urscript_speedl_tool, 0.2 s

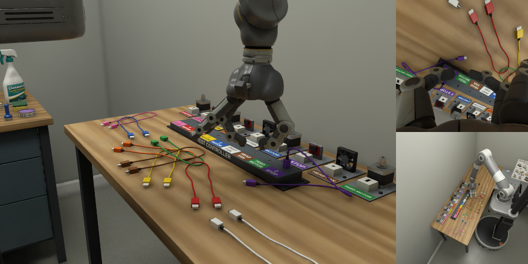R 113 287 769, -3 100 -4, -88 -1 48, 27, tips 0 -27 158, 30 124 157, 0 24 160, -30 125 157. Base. Camera 378, 0 31 95, 100 1 0

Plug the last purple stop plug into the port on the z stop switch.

speedl(in_tool([0.011, -0.004, 0.008, -0.09, -0.16, 0.19]), a=5)
rq_move(208)
set_thumb([0.000, 0.000, 0.000])
set_index([0.000, 0.000, 0.000])
set_middle([0.000, 0.000, 0.000])
set_ring([0.000, 0.000, 0.000])
set_base([0.000, 0.000, 0.00])
